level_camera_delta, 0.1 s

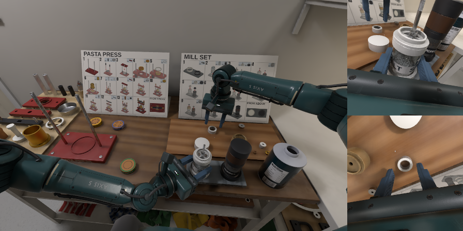R 167 433 472, 0 100 0, -94 0 35, 48. L 90 439 284, 80 18 57, 58 0 -82, 51. Base. Camera 494, 0 64 77, 100 0 0

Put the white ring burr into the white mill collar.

R500510500500500500500 L500500500500500500491 B500500500
